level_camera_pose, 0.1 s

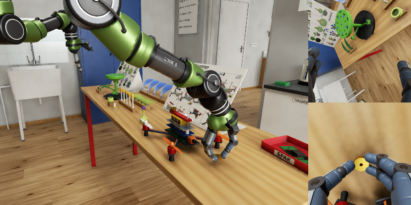R 201 337 581, -2 100 0, -98 -2 -20, 16, tips 0 -16 145, 12 17 146, -12 16 146. L -389 83 1196, 21 70 68, -21 72 -66, 126, tips 0 75 145, 12 -74 147, -12 -74 147. Base. Camera 1148, 0 27 96, 100 1 0
R550584395498600500402498480016t500500500i500500500m500500500 L403521549521570568479572434126t500500500i500500500m500500500 B500500500

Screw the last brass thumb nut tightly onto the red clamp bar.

R546572401498600499404498473001t500508497i500493498m500492497
